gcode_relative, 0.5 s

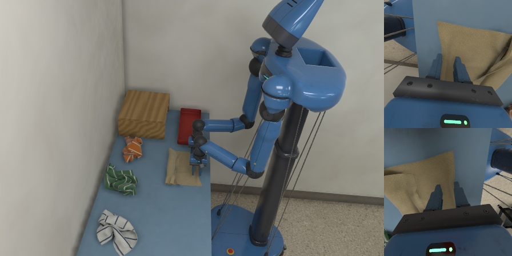R 378 -93 877, 0 0 -100, -100 -1 0, 30. L 365 59 876, 0 0 -100, 100 0 0, 30. Base. Camera 471 1508 2245, -3 -81 -59, -100 -3 9

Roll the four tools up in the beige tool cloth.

T1 G91 G1 X-0.8 Y0.1 Z-18.4
T2 G91 G1 X-1.4 Y-0.8 Z-17.9
